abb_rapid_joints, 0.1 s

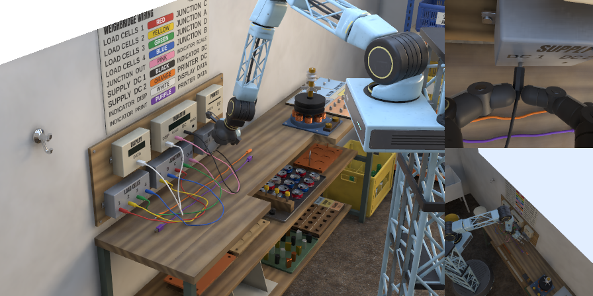R joints 53 71 15 106 23 -35 45, 589 -493 894, 36 -46 -81, -57 -80 20, 5, tips 0 -16 158, 30 95 176, 0 12 161, -30 95 176. Torso joints 802. Base. Camera 536 1766 2041, 1 -89 -45, -100 -1 1
MoveAbsJ [53.3,71.3,14.6,105.5,23.4,-35.1,45.4], vmax, fine, tool0;
g_MoveTo 5.0;
Set_thumb [0.0,-15.8,158.3];
Set_index [30.3,94.8,175.8];
Set_middle [0.0,12.5,160.6];
Set_ring [-30.3,94.9,176.3];
Set_torso [801.8];
Set_base [0.0,0.0,0.0];

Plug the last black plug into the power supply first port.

MoveAbsJ [53.5,71.4,14.8,105.5,22.8,-35.5,45.5], vmax, fine, tool0;
g_MoveTo 0.0;
Set_thumb [0.0,2.7,145.3];
Set_index [30.3,94.5,176.2];
Set_middle [0.0,-16.0,140.1];
Set_ring [-30.3,93.9,176.3];
Set_base [0.1,0.0,0.0];
